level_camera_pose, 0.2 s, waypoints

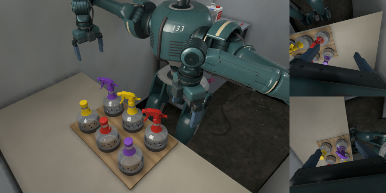R -262 443 828, -1 100 0, 71 1 70, 110. L 123 448 447, 1 100 0, 34 0 -94, 110. Base. Camera 748, -1 65 76, 100 1 0
R435611457499600500571501570110 L531612362501600500534500406110 B500500500

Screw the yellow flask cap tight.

done
